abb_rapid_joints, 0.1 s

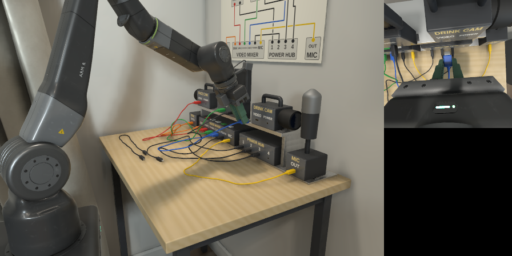R joints -24 32 83 -11 40 24, 640 158 155, 45 6 -89, 13 -99 0, 20. Torso joints 369. Base. Camera 207 -629 375, 30 91 -27, 95 -32 -3
MoveAbsJ [-24.0,32.0,82.9,-11.3,39.7,23.8], vmax, fine, tool0;
g_MoveTo 19.8;
Set_torso [369.3];
Set_base [0.0,0.0,0.0];

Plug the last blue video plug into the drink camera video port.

MoveAbsJ [-23.3,34.4,79.3,-10.6,40.8,22.2], vmax, fine, tool0;
g_MoveTo 0.0;
